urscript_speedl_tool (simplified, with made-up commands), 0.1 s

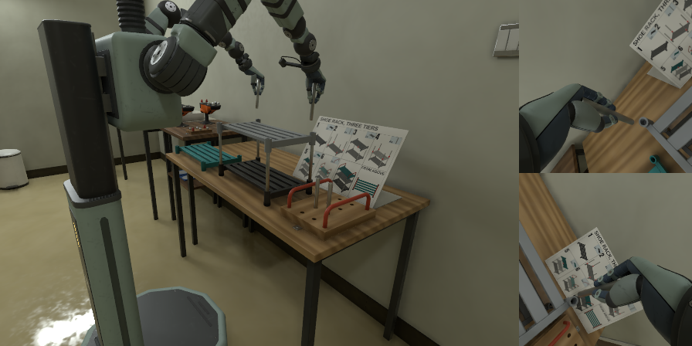R 191 90 1050, -1 100 -1, 64 1 77, 4, tips 13 28 104, 20 43 106, 5 47 105, -9 36 47. L -9 84 1356, 1 100 -1, -87 0 -50, 4, tips 12 -31 105, 20 -48 106, 5 -46 105, -9 -36 47. Base. Camera 1147, 0 33 94, 100 -1 0

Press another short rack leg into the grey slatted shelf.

right: speedl(in_tool([-0.011, -0.009, -0.002, -0.02, 0.01, 0.00]), a=5)
right: rq_move(255)
right: set_thumb([0.000, 0.000, 0.000])
right: set_index([0.000, 0.000, 0.000])
right: set_middle([0.000, 0.000, 0.000])
right: set_ring([0.000, 0.000, 0.000])
left: speedl(in_tool([0.014, 0.005, -0.006, 0.01, -0.02, 0.00]), a=5)
left: rq_move(255)
left: set_thumb([0.000, 0.000, 0.000])
left: set_index([0.000, 0.000, 0.000])
left: set_middle([0.000, 0.000, 0.000])
left: set_ring([0.000, 0.000, 0.000])
set_base([-0.003, -0.007, -0.01])
